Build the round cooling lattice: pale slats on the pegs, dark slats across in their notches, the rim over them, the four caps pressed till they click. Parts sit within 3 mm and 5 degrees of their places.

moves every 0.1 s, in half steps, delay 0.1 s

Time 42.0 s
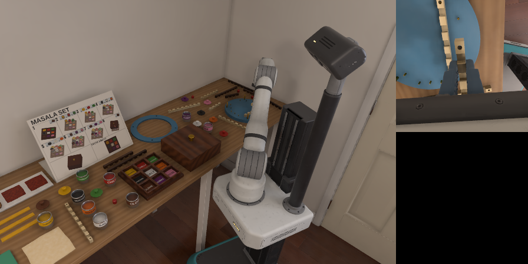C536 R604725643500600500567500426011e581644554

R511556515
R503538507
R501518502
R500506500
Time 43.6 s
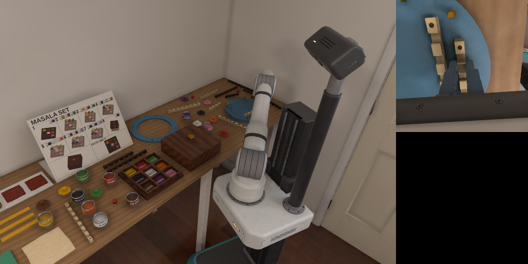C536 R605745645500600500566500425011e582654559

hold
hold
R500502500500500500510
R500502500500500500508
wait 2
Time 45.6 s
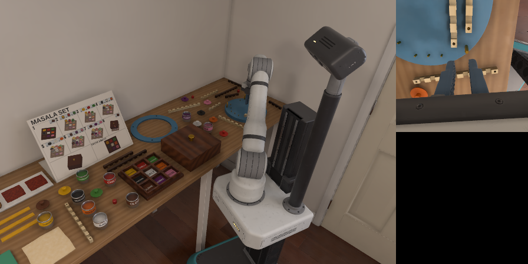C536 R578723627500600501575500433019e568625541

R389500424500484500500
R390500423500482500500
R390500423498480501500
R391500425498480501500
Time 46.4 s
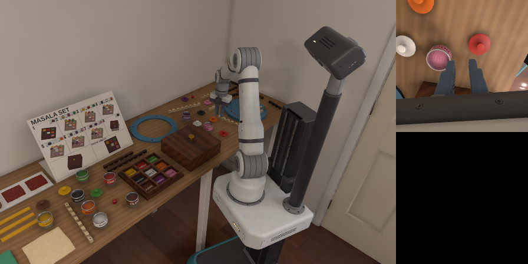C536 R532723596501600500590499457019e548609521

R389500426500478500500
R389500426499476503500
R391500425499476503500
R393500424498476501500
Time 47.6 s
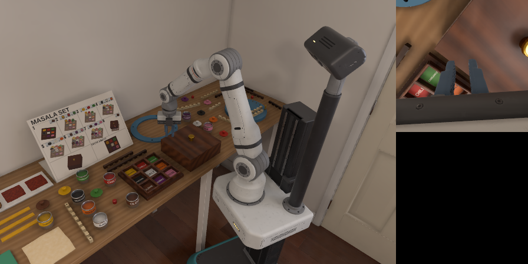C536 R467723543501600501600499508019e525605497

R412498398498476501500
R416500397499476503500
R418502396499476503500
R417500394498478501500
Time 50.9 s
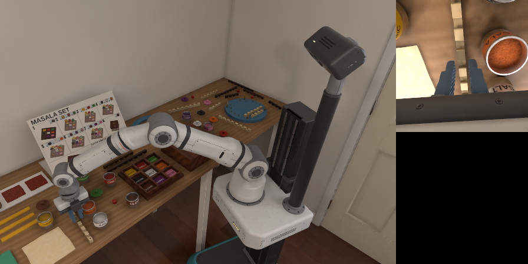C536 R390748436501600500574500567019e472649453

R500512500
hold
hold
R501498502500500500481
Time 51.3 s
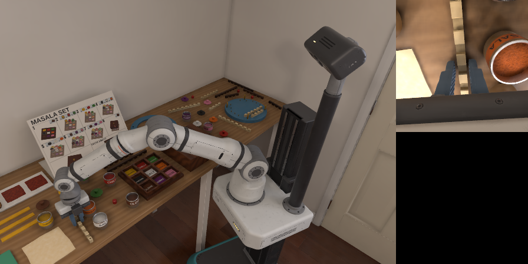C536 R390751436500600500575500567019e472650453

hold
hold
R500500500
hold
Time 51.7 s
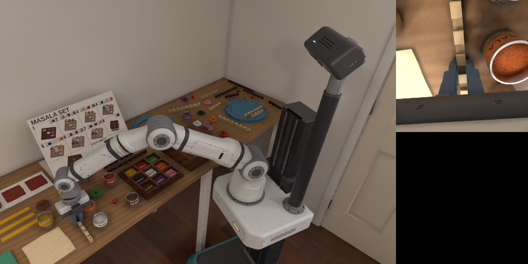C536 R390751436500600500575500567011e472649453

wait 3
R500484500
R500464500
R501428502
R505404507
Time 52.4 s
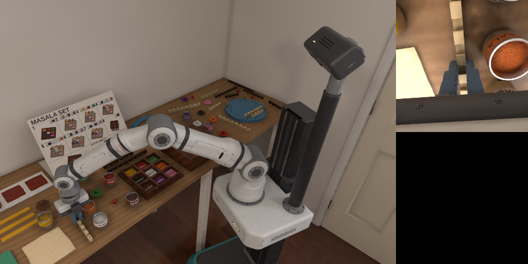C536 R389746436500600500575500567011e473646453

R519392529500504500500
R537402556500508500500
R556430585500512500500
R566462602500514500500
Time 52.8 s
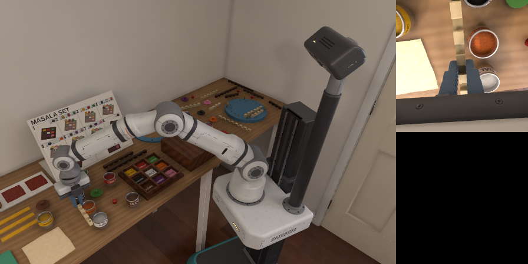C536 R394725444500600500577500564011e483631459

R572486611499516498500
R573496612499518498500
R573500614502520499500
R573500614502520499500
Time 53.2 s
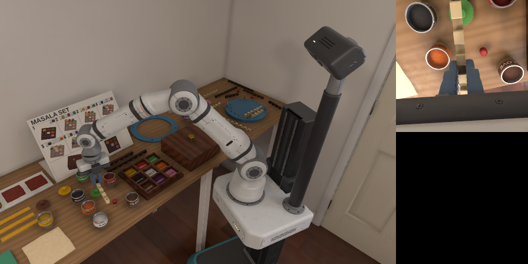C536 R409722467500600499584501554011e494619470

R573500612502522499500
R571500613502524499500
R571500613502524499500
R573500612499524498500
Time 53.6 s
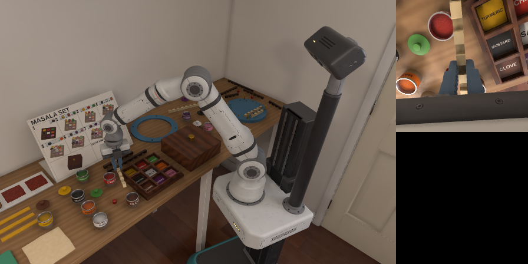C536 R424722491500600500592501539011e504612480

R573500612499524498500
R571500613502526499500
R571500613502526499500
R571498613502528499500
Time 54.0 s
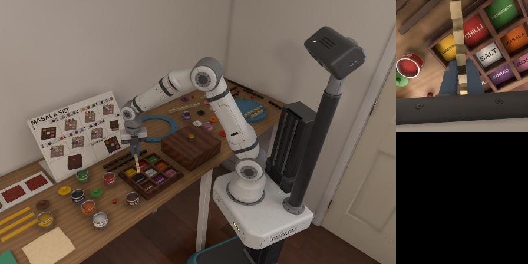C536 R439722514500600499598500522011e513609489

R574500612502528499500
R576500609502528499500
R577500608502528499500
R581498607502528499500
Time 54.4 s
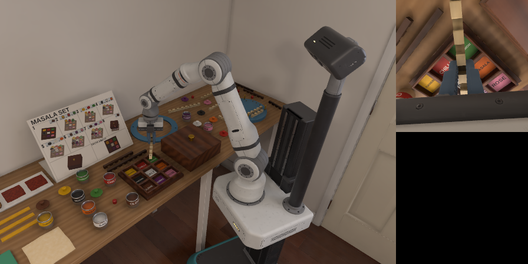C536 R455722537500600499600500502011e520607498

R586500602500528500500
R589500599500528500500
R592500597501530497500
R593500595501530497500
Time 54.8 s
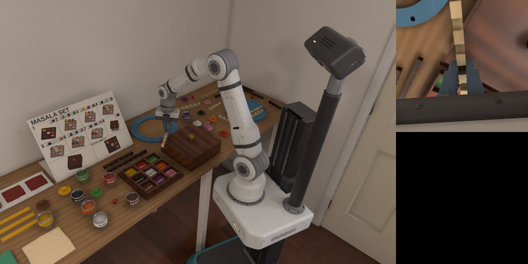C536 R474722559499600499598501482011e527607506

R598500590502528499500
R601500587502528499500
R602498584502528499500
R602498584501528497500
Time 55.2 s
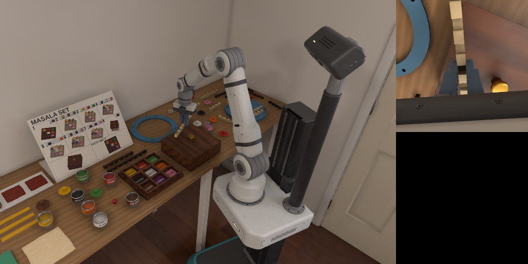C536 R495722577499600499592500462011e535608513

R606500583501526497500
R606500583500526500500
R606500583500526500500
R606498583502524499500
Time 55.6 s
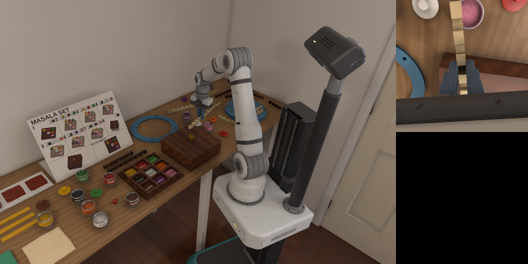C536 R517722594499600499583500444011e543611522

R606500583501524497500
R606500583501522497500
R604500584502522499500
R604498584502520499500
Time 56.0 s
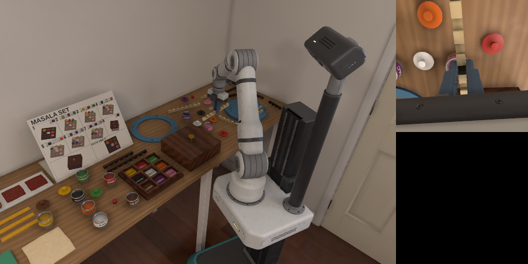C536 R539722611500600500573500431011e552617532

R606498583500520500500
R606502583500518500500
R605506581502516499500
R601512576502516499500
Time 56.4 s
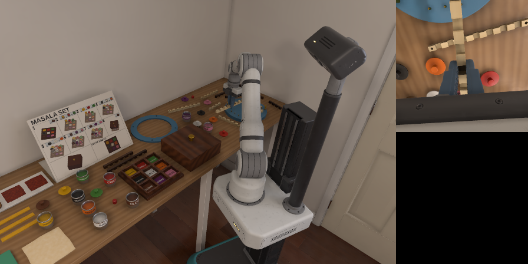C536 R562723628499600499562500422011e561627544

R585522566502512499500
R566532552501510497500
R538532532
R515526515
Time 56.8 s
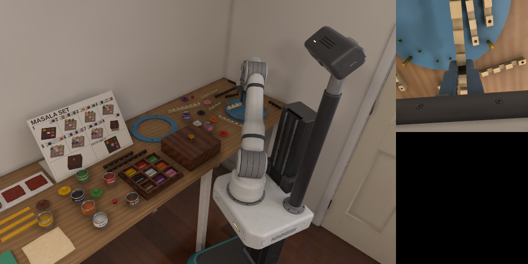C536 R578728641500600500555500417011e568639553

R504514505
hold
hold
R497500499
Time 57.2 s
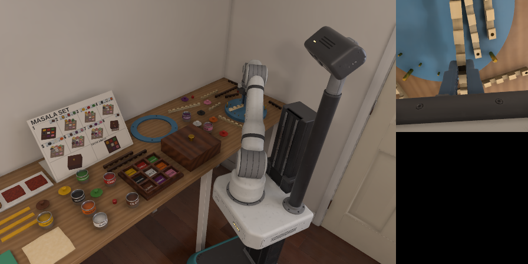C536 R579731642501600500555500417011e569640554

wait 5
B498500501
B491500505
R500500500 B482500511
B473499519
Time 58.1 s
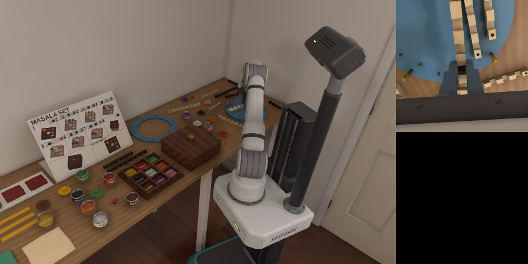C536 R581730643501600500555500417011e572640555

B466499526
R498500501 B460498530
B458497531
B457497531
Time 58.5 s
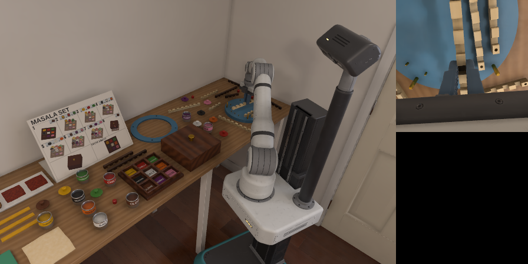C536 R585731649501600500560500420011e580640562

R497500499 B459496526
B465495520
B473494513
R499498498500500500500 B482493499
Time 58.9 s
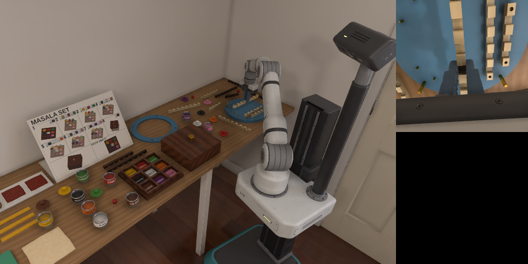C536 R583731655500600500568500426011e586640567

B491491489
hold
R497498497
hold
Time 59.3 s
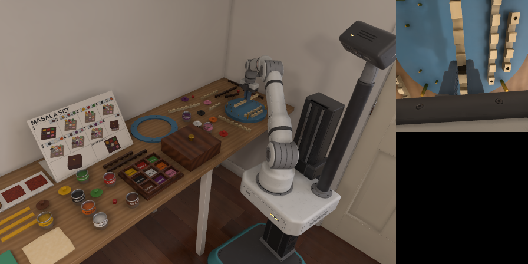C536 R587731658500600500568500426011e590640569

hold
hold
hold
hold
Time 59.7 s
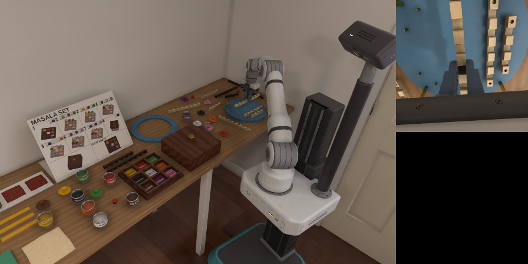C536 R587731658500600500567500426011e590640569

hold
hold
R500508504 B500500500
R499518507
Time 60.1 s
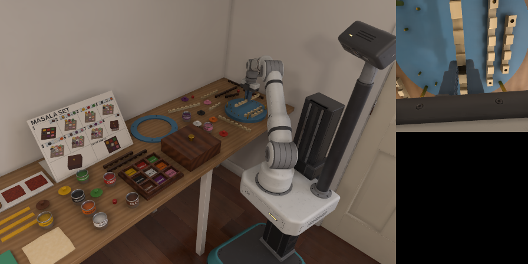C536 R587731658500600500567500426011e590641570

R499524507
R497518503
R498510501
hold
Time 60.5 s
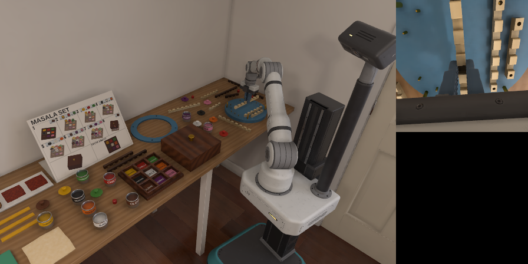C536 R587735659500600500567500426011e590643571

R502500499500502500500
R499498498
hold
R500502500
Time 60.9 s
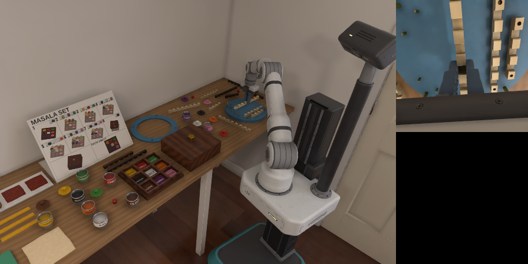C536 R587735659500600500566500425011e590643571

R501512502
R501524502
R501532502
R501532502
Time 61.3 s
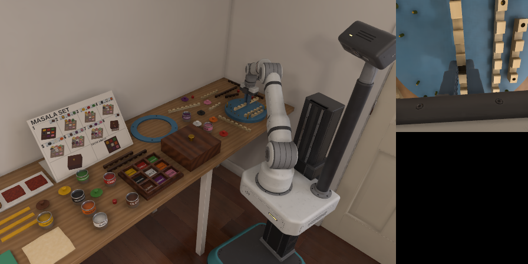C536 R587740659500600500566500425011e590645572

R500528500
R500522500
R500518500
R500514500
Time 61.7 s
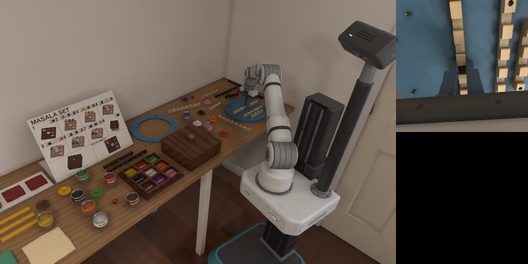C536 R587745659500600500566500425011e590648573

hold
hold
R499504498500498500510
R499504498500498500508
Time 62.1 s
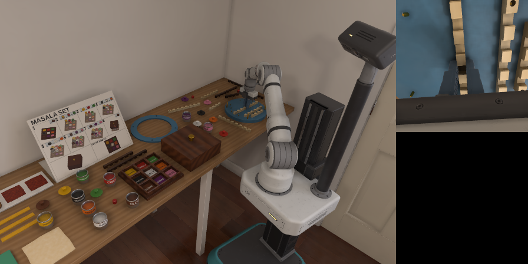C536 R587745659500600500567500425012e590648574

hold
hold
R498498501
hold
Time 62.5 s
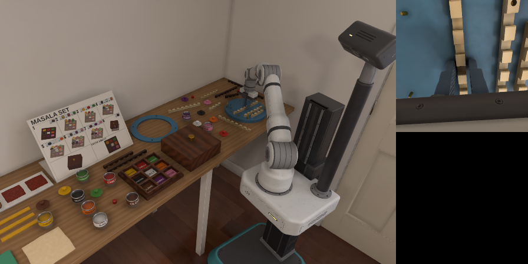C536 R587746659500600500567500426019e590648574

hold
hold
R500484500
R499466498500502500500
R493438483500510500500
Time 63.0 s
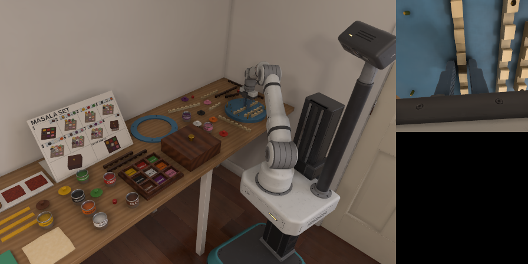C536 R587743659500600500567500426019e590647573

R485426465500524500500
R474438446500546500500
R469464433500564500500
R468484431498574501500
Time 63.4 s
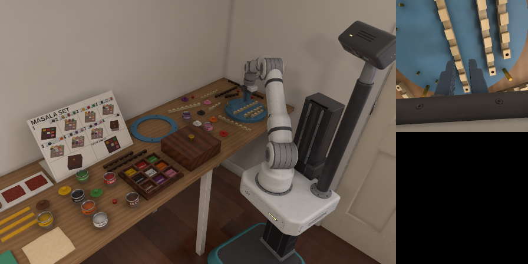C536 R582731649500600500542500409019e588633564

R470490435498576501500
R470496437498576501500
R470498437500576500500
R470500435500576500500
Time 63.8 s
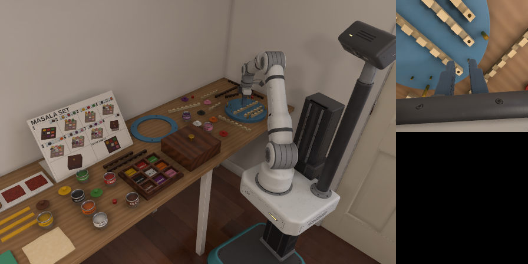C536 R576730636500600500488500401019e585623555

R469500433498576501500
R466502432498568501500
R469502433500558500500
R475502448500536500500
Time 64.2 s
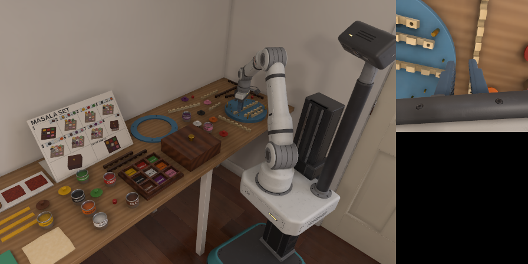C536 R569730622500600500442500418019e582616546

R485502465500516500500
R494502485
R498500494
R500500500498500501500
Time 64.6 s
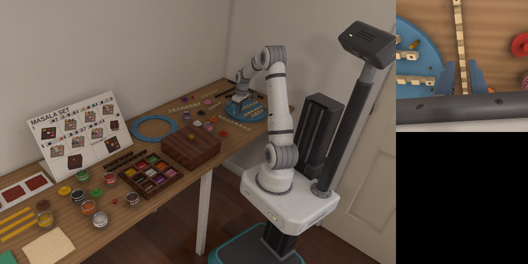C536 R567730617500600501437500423019e581614543

hold
hold
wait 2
R497512503
R493530505
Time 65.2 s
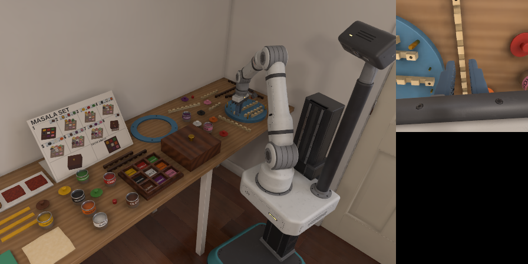C536 R567730617500600500437500423019e581615544

R490554511
R487570514
R488572514
R492560508
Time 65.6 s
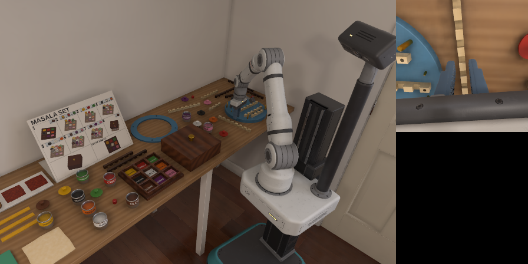C536 R565742620500600500437500423019e579622552

R497542503502500499500
R498526501
hold
R499502498
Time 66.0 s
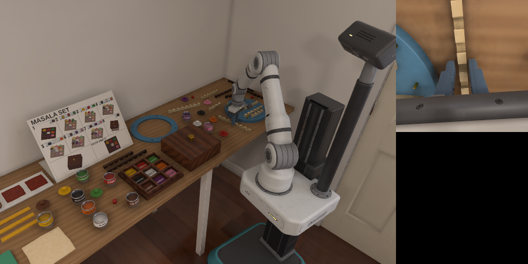C536 R564751621500600500437500423019e578625555

hold
R500500500500500500481
hold
hold
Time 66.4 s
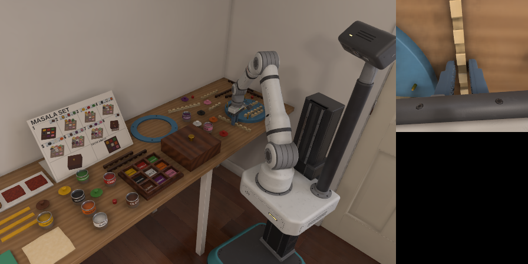C536 R564751620500600500437500423013e578625555

hold
hold
hold
R500486500
R500468500
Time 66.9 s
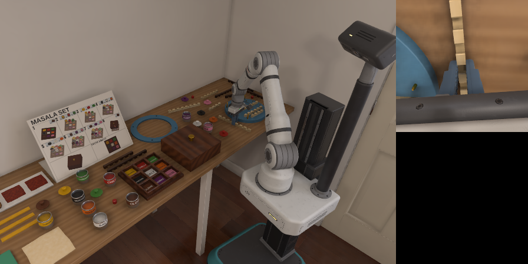C536 R564750620500600500437500423011e578625555

R500438500
R502418506500496500500
R512416532500478500500
R524432560500456500500
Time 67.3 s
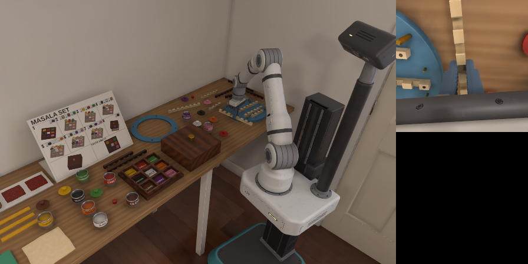C536 R565735623500600501442501419011e580619549

R530458574498440501500
R527478573500432500500
R526492569502430499500
R525498568502428499500
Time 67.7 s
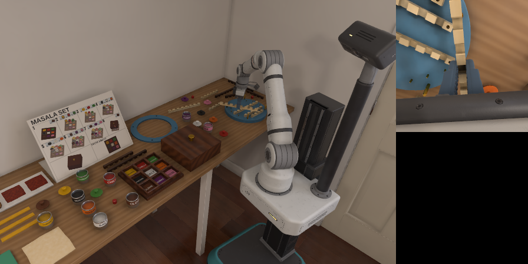C536 R571729638500600500484500401011e583625556

R526500565500428500500
R526500565500428500500
R528504569502428499500
R528510571502430499500
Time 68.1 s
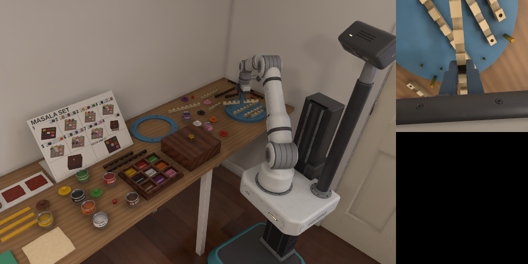C536 R577729652500600500536500407011e585635565

R528518569500440500500
R522524560500452500500
R515526539502472499500
R506522519502488499500
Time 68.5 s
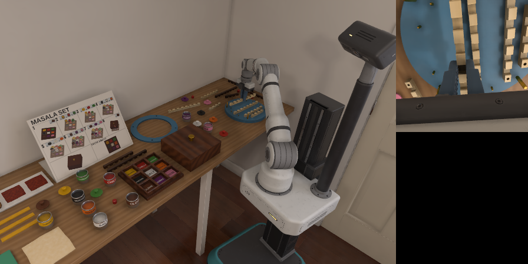C536 R582734664500600499565499424011e587649574

R501510506
hold
R500500500
hold
hold
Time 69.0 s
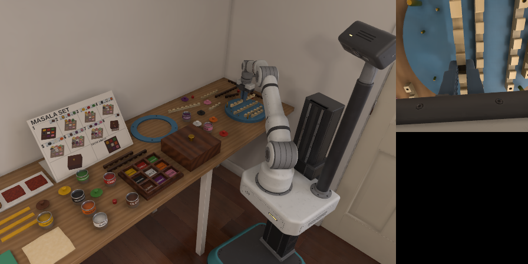C536 R582736665500600500567500425011e587650575

R500512500
R500524500
R502532499
R502532499
R500528500
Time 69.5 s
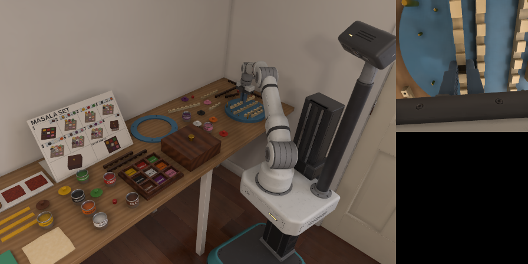C536 R582740665500600500566500425011e587652576

R500522500
R500516500
R500514500
R500510500
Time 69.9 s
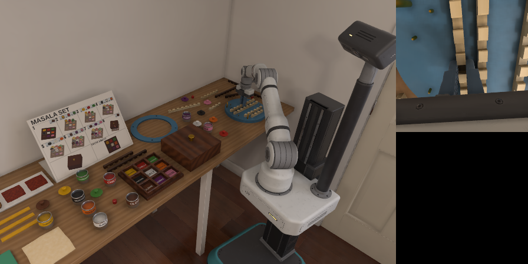C536 R582745665500600500567500425011e587654577

hold
hold
R500504500500500500510
R500504500500500500508
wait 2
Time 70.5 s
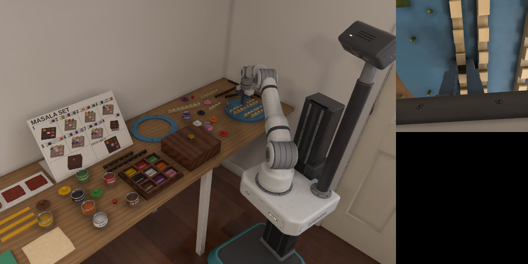C536 R582746665500600500566500425017e587654577

hold
hold
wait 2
R499486498
R497470499
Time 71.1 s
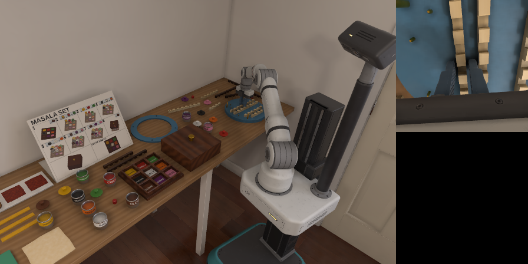C536 R582746665500600500567500425019e587654577

R489444500
R473428503500498500500
R439432505500496500500
R405454506500494500500
